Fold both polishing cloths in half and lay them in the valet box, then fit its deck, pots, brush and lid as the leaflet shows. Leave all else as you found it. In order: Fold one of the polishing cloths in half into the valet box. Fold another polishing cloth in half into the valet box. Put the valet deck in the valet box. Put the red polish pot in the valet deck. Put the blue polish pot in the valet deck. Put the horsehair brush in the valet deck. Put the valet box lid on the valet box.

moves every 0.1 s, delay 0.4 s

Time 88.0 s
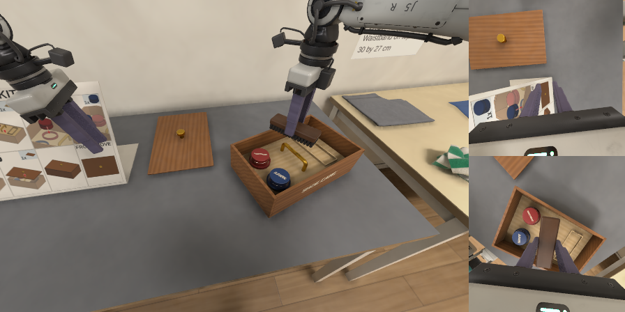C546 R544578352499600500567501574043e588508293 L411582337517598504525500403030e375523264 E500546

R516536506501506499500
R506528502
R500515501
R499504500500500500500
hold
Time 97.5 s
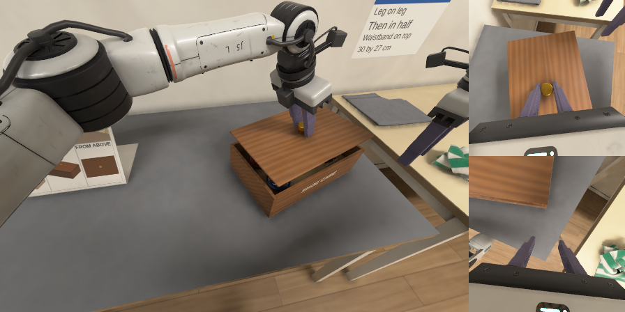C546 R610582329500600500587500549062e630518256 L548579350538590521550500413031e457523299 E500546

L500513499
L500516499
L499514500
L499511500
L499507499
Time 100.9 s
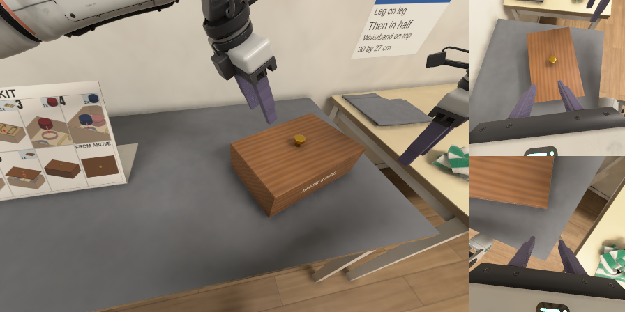C546 R610582329500600500587500549062e630518256 L517559342538590521549500413058e424512297 E500546

hold
hold
hold
hold
hold
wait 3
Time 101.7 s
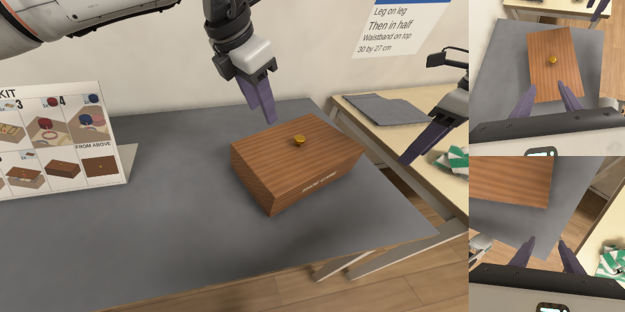C546 R610582329500600500587500549062e630518256 L517559342538590521550500413058e424512297 E500546

hold
hold
hold
hold
hold
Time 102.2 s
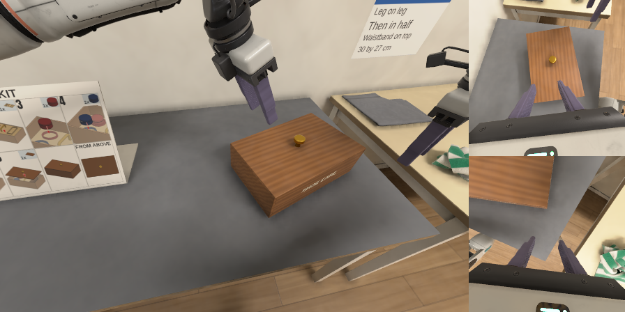C546 R610582329500600500587500549062e630518256 L517559342538590521550500413058e424512297 E500546

done
